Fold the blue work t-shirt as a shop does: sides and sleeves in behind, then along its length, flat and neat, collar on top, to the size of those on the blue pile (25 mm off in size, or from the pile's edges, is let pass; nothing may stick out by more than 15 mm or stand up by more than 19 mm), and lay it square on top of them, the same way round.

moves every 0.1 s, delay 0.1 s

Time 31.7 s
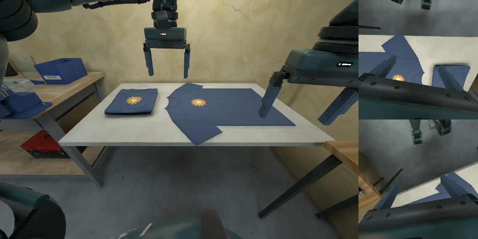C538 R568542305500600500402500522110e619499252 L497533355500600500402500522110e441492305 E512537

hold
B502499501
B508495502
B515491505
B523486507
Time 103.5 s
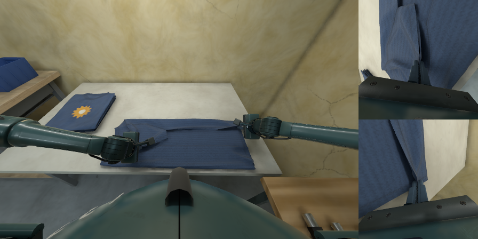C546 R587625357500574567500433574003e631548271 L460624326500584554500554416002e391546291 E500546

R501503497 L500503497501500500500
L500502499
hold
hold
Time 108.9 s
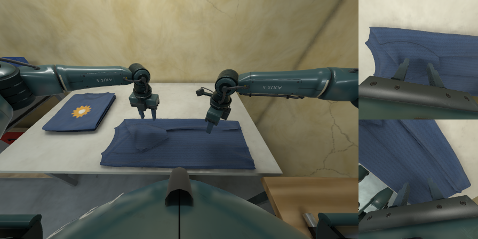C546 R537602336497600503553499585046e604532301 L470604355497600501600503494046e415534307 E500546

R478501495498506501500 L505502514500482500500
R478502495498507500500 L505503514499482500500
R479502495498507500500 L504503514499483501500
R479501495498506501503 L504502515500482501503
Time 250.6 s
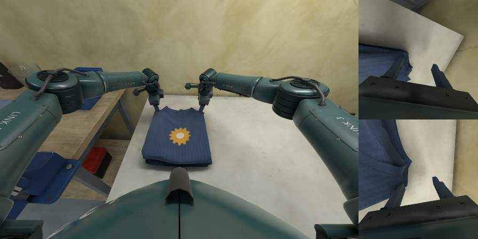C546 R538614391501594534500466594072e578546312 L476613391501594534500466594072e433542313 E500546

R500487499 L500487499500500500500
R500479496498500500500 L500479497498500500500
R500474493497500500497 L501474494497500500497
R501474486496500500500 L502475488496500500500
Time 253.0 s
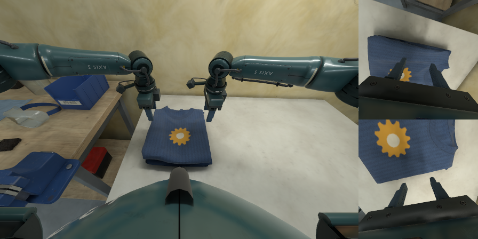C546 R536593343500600507500493600060e601530303 L477592345501600507506493600061e412522304 E500546

R495502474 L499501474498503501500
R497500484499500500500 L499500484499502500500
R499500495499500500500 L500500495
hold
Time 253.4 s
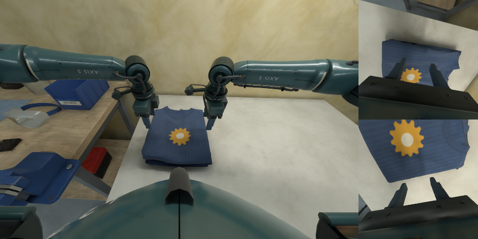C546 R535593336500600506500494600060e602530302 L477592337500600506509494599061e410521302 E500546

hold
R498503488499500500500 L500503488499502500500
R496506475498500500500 L500506475498503500500
R496507470498500500500 L500507471498503500500
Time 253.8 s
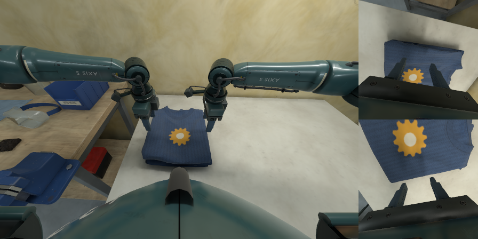C546 R534594331500600504500496600060e603531302 L477594332500600504512496599061e408522302 E500546

R496506471497500500500 L500507472498504500500
R496507471497500500500 L501507471497504500500
R496506473498500500500e502500499 L501506473497503500500
R498504484e499499500 L500504484
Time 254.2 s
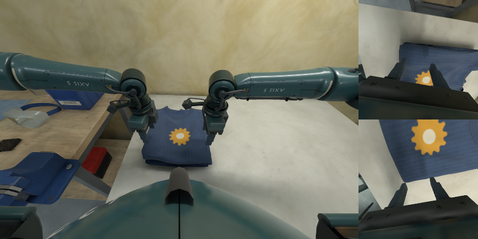C546 R532597318500600501500499600060e604531301 L477596319500600501517499599061e406523300 E500546

R499501495499500500500e500498500 L500501495499501500500
hold
hold
R500507503500500500506 L499507503500498500505
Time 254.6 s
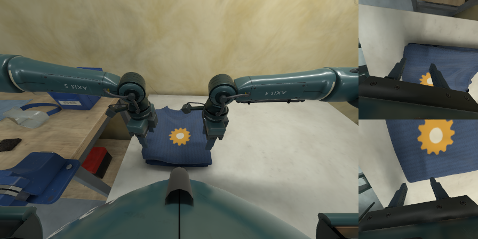C546 R532598317500600500500500600060e604531301 L477597318500600500518500598061e405523300 E500546

R501514505500500500510 L497514505500495500508
R501517505 L496517506500494500500
R501517504 L497516505500495500500e502504502
R501517503 L498515504500496500500
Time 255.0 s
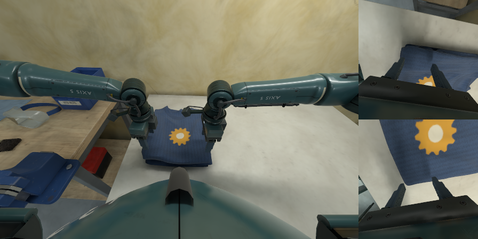C546 R532604319500600500500500600070e603535302 L475603320500600499510501599069e406525301 E500546

R501517503 L498515504501496501500
R500517503 L499516503500496500500
R500516502 L499514503500497500500
R501510501 L499509501500498500500
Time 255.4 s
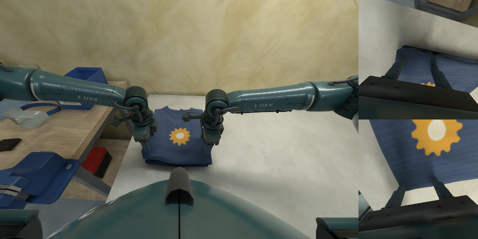C546 R532612320500600500500500600070e603539302 L475610322500600500505500600069e407528302 E500546

hold
hold
R500500500
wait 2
R500502500 L500503500
R500504500 L500506500
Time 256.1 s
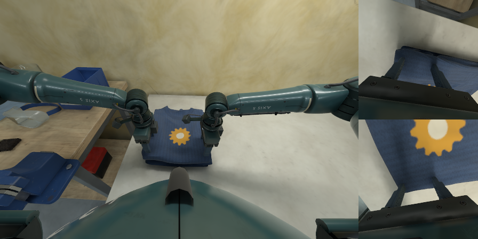C546 R532613320500600500500500600070e603539302 L475611322500600500504500600069e407529302 E500546

R500506500 L500507500
R500506500 L500507500
R500505500 L500507500
R500505500 L500506500
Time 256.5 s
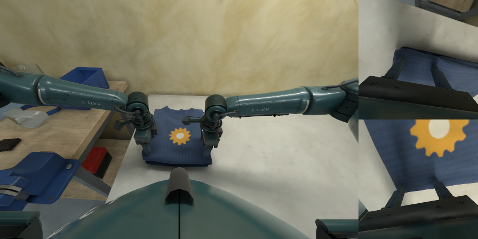C546 R532615320500600500500500600070e602540303 L475614322500600500504500600069e407531303 E500546

L500504500
hold
hold
hold
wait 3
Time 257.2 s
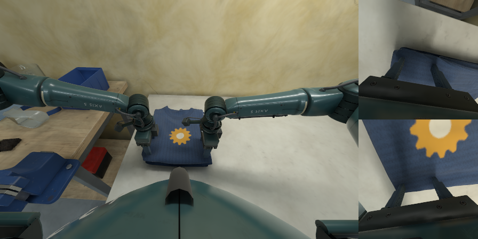C546 R532616320500600500500500600070e602541303 L475615322500600500504500600069e407531303 E500546

hold
hold
R500502500 L500502500
R500504500 L500504500
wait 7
R500503500 L500503501
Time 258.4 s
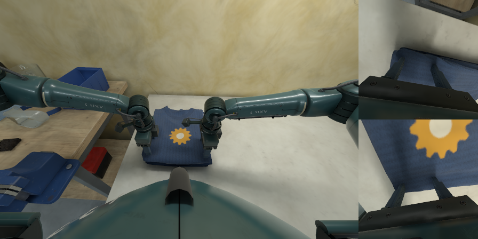C546 R532617320500600500500500600070e602541303 L475616322500600500504500600069e407532303 E500546

R500504500 L500504501
L500503500
R500503500
hold
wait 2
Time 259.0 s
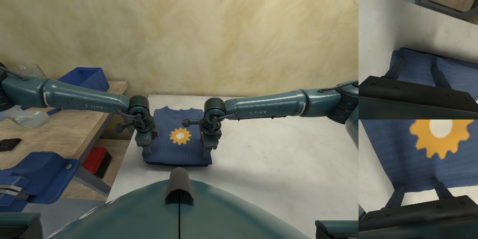C546 R532617320500600500500500600070e602542303 L475616322500600500504500600069e408532303 E500546

R501504500 L500504500
R501506500 L500506500
hold
hold
hold
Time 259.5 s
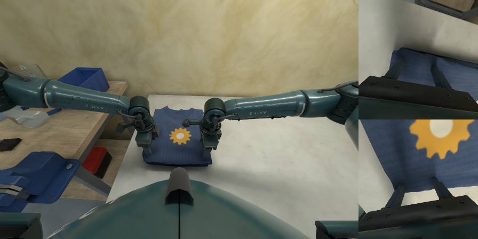C546 R532618320500600500500500600070e602542303 L475617322500600500504500600069e408532304 E500546

hold
R500501500 L499501501
R500497500 L499497501
R500492500 L500492500
R501487500 L500487500
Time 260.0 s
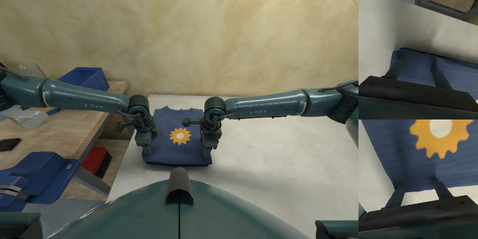C546 R532615320500600500500500600070e602541302 L475615322500600500504500600069e407531303 E500546

R500485500 L501484500501501500500
R499484499 L501483499
R500484497 L501484497500503500500
R500485496e500489499 L502486496500504500500
